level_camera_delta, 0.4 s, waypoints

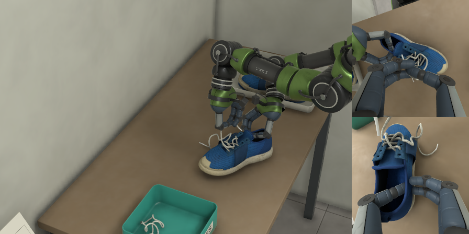R 222 1158 1479, -57 75 -33, -48 1 87, 1, tips 0 -11 128, 12 7 130, -12 8 131. L 160 1064 1414, 30 95 8, -63 26 -73, 0, tips 0 1 127, 12 -1 129, -12 -2 130. Base. Camera 1213, -1 59 81, 100 1 0

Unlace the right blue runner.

R505507499501499502499t500515490i500489494m500485491 L603527420514522500500t500486489i500511492m500513490 B500500500
